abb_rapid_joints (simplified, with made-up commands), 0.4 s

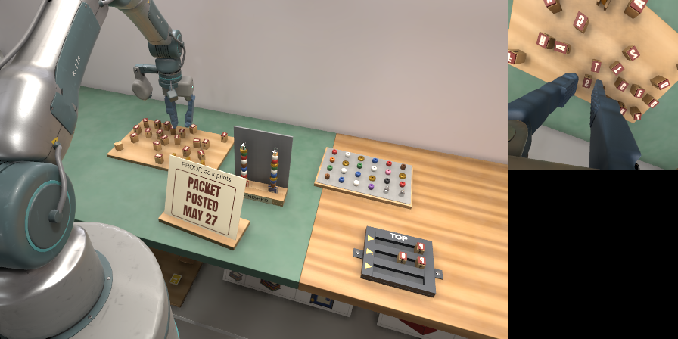R joints 5 58 76 0 46 -1, 693 -51 68, -1 0 -100, 6 100 0, 26. Torso joints 294. Base. Camera -249 -298 686, 76 0 -65, 2 -100 2
MoveAbsJ [4.5,58.1,76.0,0.1,46.2,-0.9], v10, fine, tool0;
g_MoveTo 26.0;
Set_torso [293.7];
Set_base [0.0,0.0,0.0];

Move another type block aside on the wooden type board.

MoveAbsJ [4.6,58.4,76.1,0.5,45.6,-1.3], v20, fine, tool0;
Set_base [0.2,-0.2,0.0];
